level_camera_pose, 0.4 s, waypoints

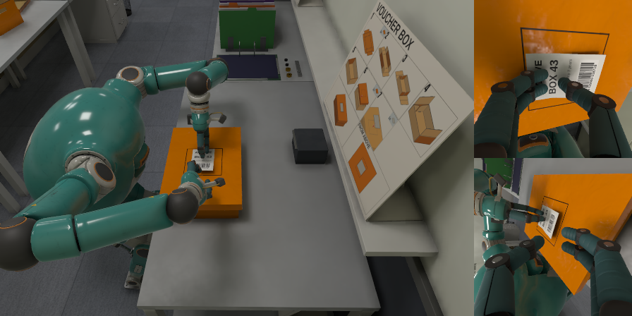R -109 686 589, 6 56 82, 33 77 -55, 23, tips 0 -21 145, 12 20 146, -12 20 146. L -124 760 769, 0 96 -29, 0 -29 -96, 13, tips 0 16 145, 12 -15 147, -12 -15 147. Base. Camera 871, -1 72 70, 100 1 0
R473671397506556582533577445023t500500500i500500500m500500500 L469690442500596471500471404013t500500500i500500500m500500500 B500500500

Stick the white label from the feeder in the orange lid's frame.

L469687435499599487500487401021i500493501m500495501
